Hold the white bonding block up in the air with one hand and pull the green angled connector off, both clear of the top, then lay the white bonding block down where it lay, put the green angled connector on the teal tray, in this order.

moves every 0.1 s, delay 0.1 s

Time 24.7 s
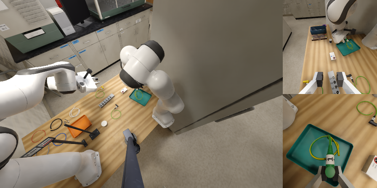C560 R488704381495581442400500508011e498573328 L411651370571552548556500417026e392561249

R501537500e472525512 L500500500
R500526500e482518508
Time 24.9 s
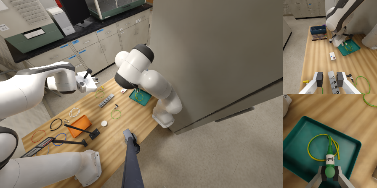C560 R488712382496581442400500508011e490579332 L411651370571552548556500417026e392561249

R500517500
R500511500
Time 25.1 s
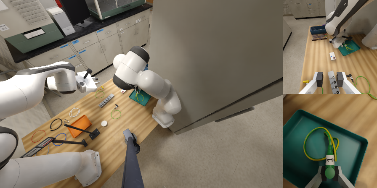C560 R488718382495581442400500509011e485584334 L411651370571552548556500417026e392561249

R500507500
hold
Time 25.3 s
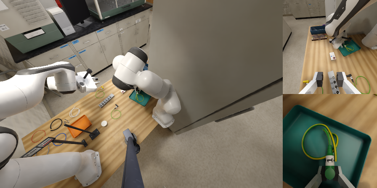C560 R488720382495582442400500509011e484585335 L411651370571552548556500417026e392561249

hold
R500501499
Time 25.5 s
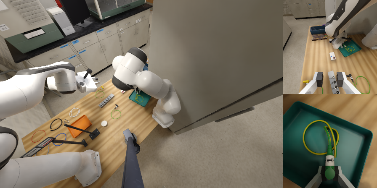C560 R488721382495582443400500509011e483586335 L411651370571552548556500417026e392561249

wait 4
R500500500500500500515
hold
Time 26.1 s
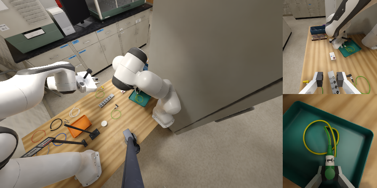C560 R488721381495582443400500509011e483586335 L411651370571552548556500417026e392561249

hold
hold
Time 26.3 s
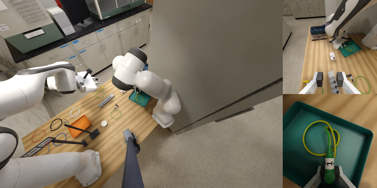C560 R488721382495582443400500509021e483586335 L411651370571552548556500417026e392561249

hold
hold
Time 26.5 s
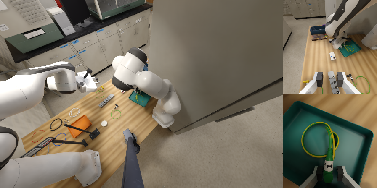C560 R488721381495582443400500509026e483586335 L411651370571552548556500417026e392561249

R500499501
R500495503
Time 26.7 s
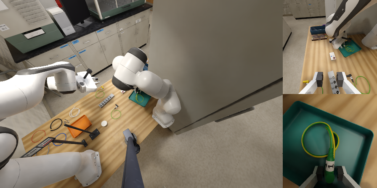C560 R488721382495582443400500509026e483586335 L411651370571552548556500417026e392561249

R500488506
R500478511
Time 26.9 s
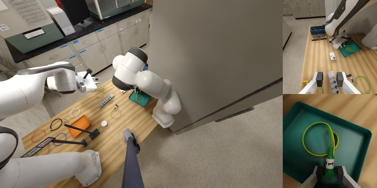C560 R489719382495582443400500509026e484586335 L411651370571552548556500417026e392561249

R499470516500500500513
R493464521
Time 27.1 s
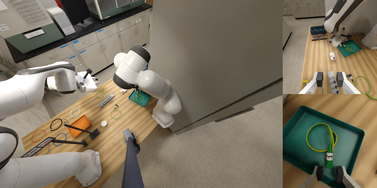C560 R489713385495582443400500509026e486583335 L411651370571552548556500417026e392561249

R487462522500500500526
R483465521
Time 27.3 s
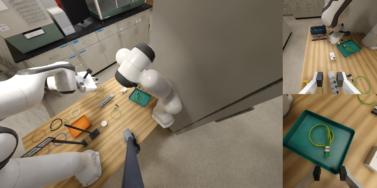C560 R487705390495582443400500509043e490579334 L411651370571552548556500417026e392561249

R484472517499499500514
R488481512
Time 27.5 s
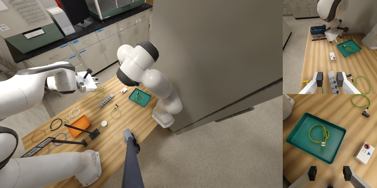C560 R483698394495582443400500509059e493576334 L412651370571552548556500417026e392561249

R493488507
R496495503500500500500
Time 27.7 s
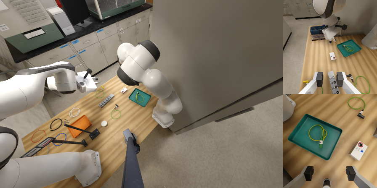C560 R481694397495582443400500508064e494576334 L412651370571552548556500417026e392561249

hold
hold
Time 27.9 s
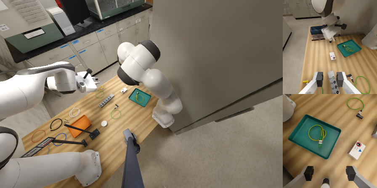C560 R480694397495582443400500508064e495575334 L411651370571552548556500417026e392561249

hold
hold
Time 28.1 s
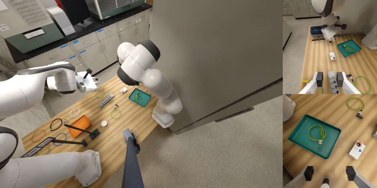C560 R480694397495582443400500508064e494576334 L411651370571552548556500417026e392561249

hold
hold
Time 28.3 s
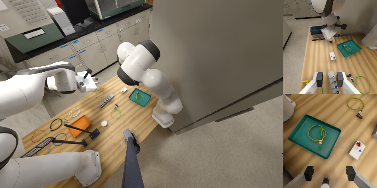C560 R480694397495582443400500508064e494576334 L411651370571552548556500417026e392561249

hold
hold
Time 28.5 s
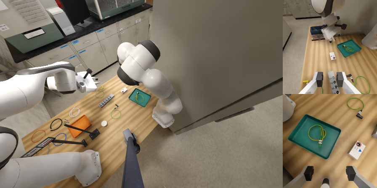C560 R480694397495582443400500508064e494576334 L411651370571552548556500417026e392561249

hold
